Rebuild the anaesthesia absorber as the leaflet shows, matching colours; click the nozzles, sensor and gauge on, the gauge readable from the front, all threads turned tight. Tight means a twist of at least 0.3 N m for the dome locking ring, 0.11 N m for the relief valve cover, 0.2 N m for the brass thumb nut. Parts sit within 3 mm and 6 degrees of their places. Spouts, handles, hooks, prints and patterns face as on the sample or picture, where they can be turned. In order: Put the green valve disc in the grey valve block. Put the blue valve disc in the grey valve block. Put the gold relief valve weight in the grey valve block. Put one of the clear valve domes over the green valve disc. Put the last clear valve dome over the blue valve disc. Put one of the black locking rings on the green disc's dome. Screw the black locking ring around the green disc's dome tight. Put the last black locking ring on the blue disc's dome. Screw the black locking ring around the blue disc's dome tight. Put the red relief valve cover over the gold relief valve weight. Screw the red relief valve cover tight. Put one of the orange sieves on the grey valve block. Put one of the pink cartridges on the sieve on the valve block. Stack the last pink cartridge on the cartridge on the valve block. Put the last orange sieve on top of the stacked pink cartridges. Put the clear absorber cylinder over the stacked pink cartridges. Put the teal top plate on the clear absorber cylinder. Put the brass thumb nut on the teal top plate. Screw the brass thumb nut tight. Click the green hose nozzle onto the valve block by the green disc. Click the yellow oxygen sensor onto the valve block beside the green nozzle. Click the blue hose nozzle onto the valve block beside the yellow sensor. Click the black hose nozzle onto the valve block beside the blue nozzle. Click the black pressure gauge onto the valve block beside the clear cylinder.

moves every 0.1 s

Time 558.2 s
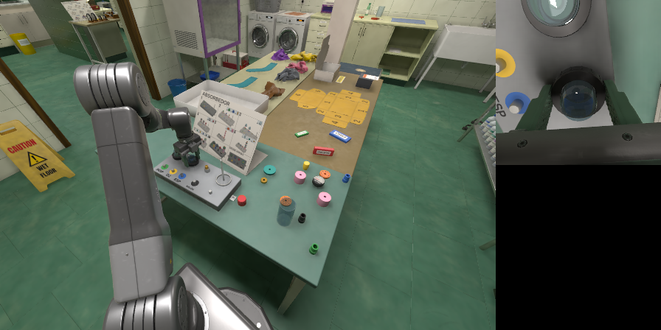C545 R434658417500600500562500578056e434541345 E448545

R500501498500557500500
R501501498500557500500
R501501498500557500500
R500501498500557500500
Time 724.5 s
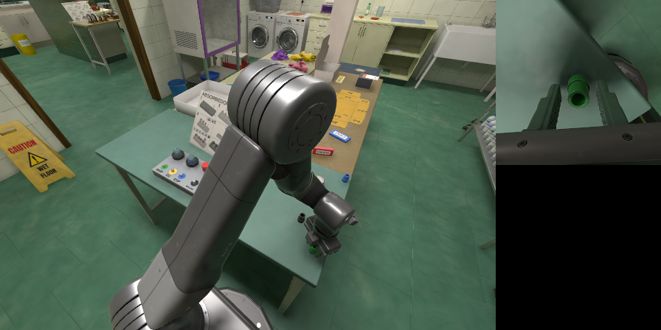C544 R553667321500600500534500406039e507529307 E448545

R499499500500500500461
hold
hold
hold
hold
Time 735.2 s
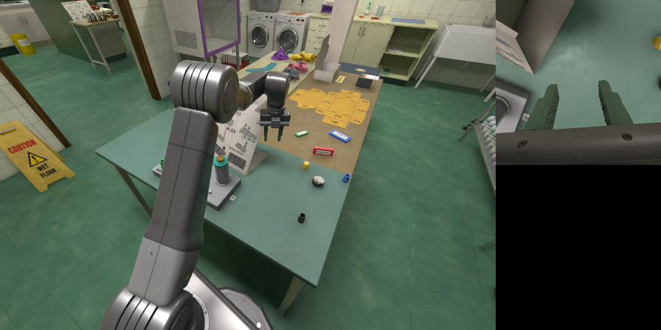C545 R526626417500600500600500499045e480540341 E448545

R549516501
R546526501
R543531501
R541533501500499500500
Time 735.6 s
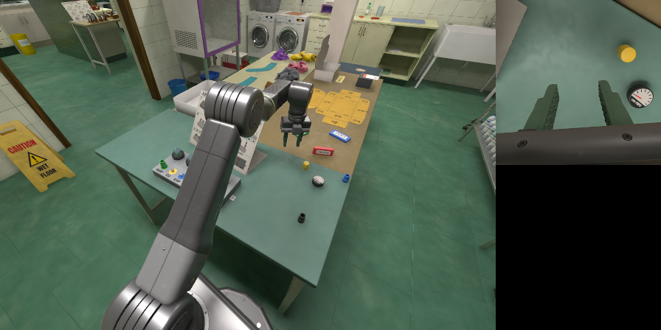C545 R547636418500600500600500499045e492552347 E448545

R540533501
R538534501
R534534500
R525530500
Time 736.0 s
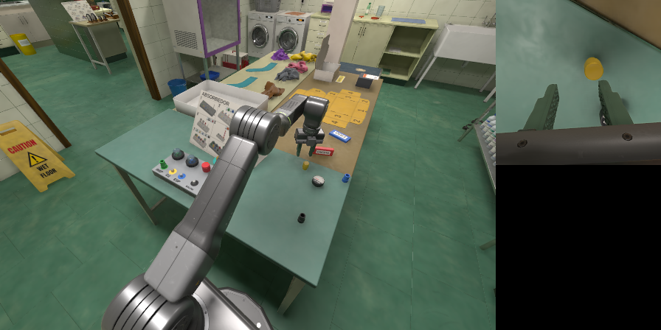C545 R563651418499600500600501500045e503569351 E448545

R514523500
R506515500
hold
hold
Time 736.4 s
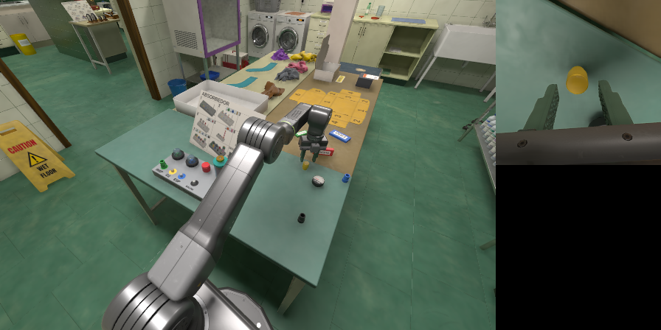C545 R567658419500600500600500500045e506576353 E448545

hold
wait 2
R497499500
hold
hold
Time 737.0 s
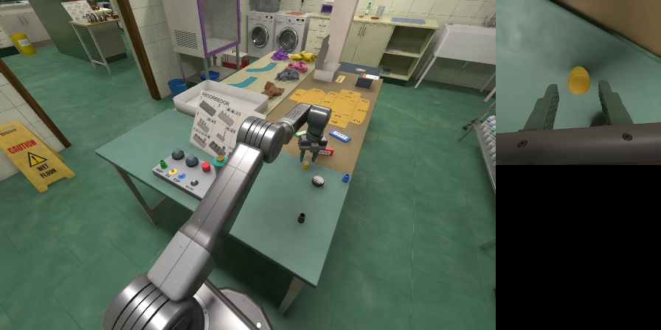C545 R567658419500600500600500500045e506575353 E448545

hold
R499508499
R499517499
R499521499500499500500
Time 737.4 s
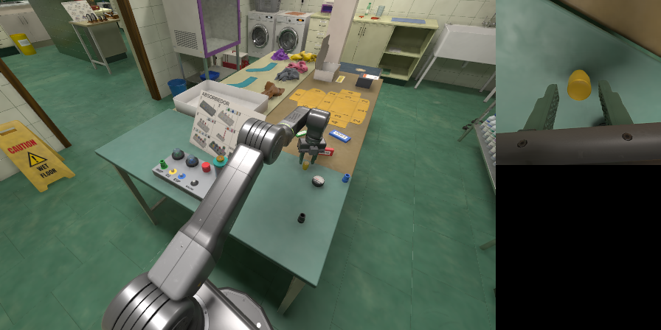C545 R567663419500600500600500500045e506577353 E448545

R500518499
R499511499
hold
hold
R499499499500500500460
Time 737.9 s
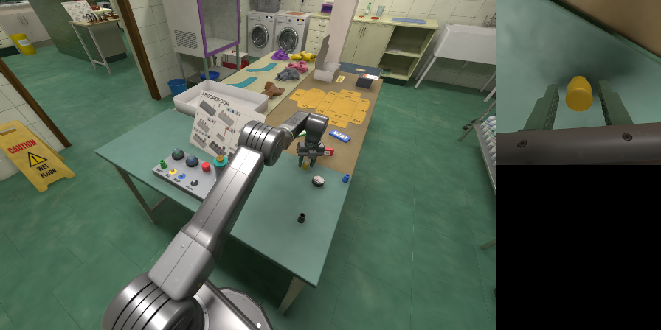C545 R567667419500600500600500501045e507579354 E448545

R500499499500500500460
R500499499500500500460
hold
R499499499500500499465
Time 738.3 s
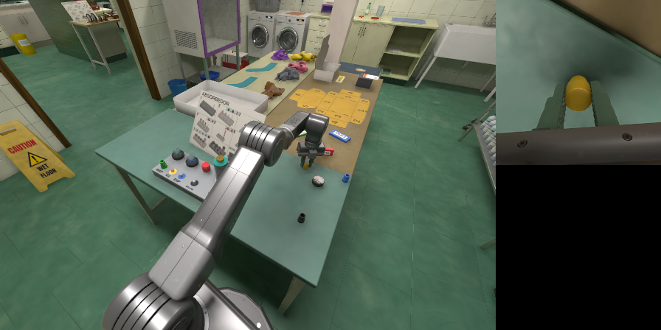C545 R567667419500600500600500501026e507580354 E448545

hold
hold
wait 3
R497491499
R493481499
